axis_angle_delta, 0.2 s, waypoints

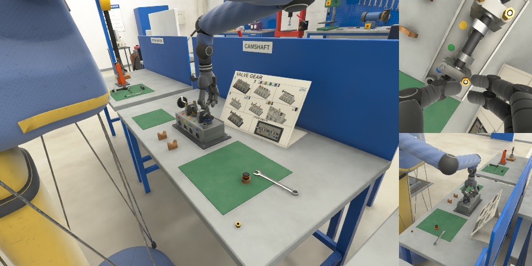R 654 -4 150, 0 0 -100, 96 30 0, 11, tips 0 -18 159, 15 17 161, -15 14 159. Camera -11 -726 539, 56 68 -47, 74 -67 -10

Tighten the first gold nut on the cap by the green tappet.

position: 0.2 0.1 0.0; rotation: -0.02 -0.03 1.00 13.0; thumb: 0.0 -0.1 0.0; index: 0.0 0.0 0.0; middle: 0.0 0.2 0.1
